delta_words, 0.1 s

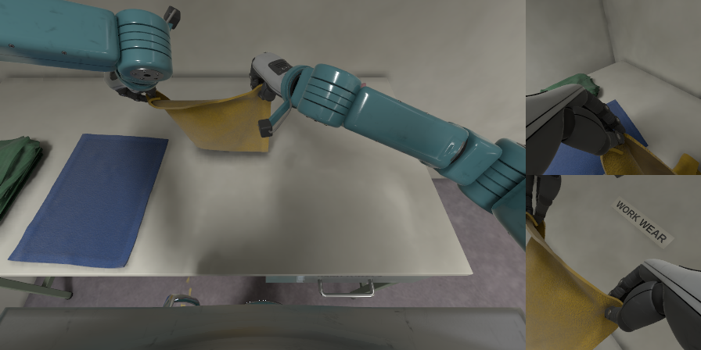R -7 344 430, -21 88 43, -39 -48 79, 0, tips 12 45 122, 20 54 125, 4 57 125. L -244 344 431, 6 88 46, 99 0 -14, 0, tips 13 -43 123, 21 -51 124, 4 -55 126. Base. Head 0 57. Camera 1423, 0 84 54, 100 0 0

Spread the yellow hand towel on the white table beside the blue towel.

R down 27 near 30 tipnear 2 ccw 1 tipright 1t507524488i500481491m500490496 L left 1 down 26 near 32 tipnear 2t505472486i498516491m501511494 B500500500
